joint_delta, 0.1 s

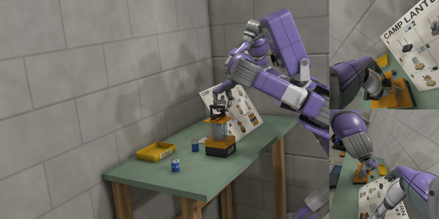R joints 145 78 -39 118 -63 115 -147, 302 -300 351, 0 0 -100, 94 34 0, 96, tips 15 -12 123, 21 106 124, 4 106 125, -13 107 122. L joints 154 -4 -88 100 83 -91 84, 415 -155 201, 5 17 -98, -96 29 0, 15, tips 16 -26 124, 15 -67 125, 7 -43 68, -10 -40 60. Torso joints 324. Base. Camera 593 1596 643, 5 -97 -23, -99 -3 -11

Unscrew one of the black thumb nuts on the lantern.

R500500500500500500499500t500500500 L443583536567465618267503t500501500i500497500m500500501r500500501 B500500500
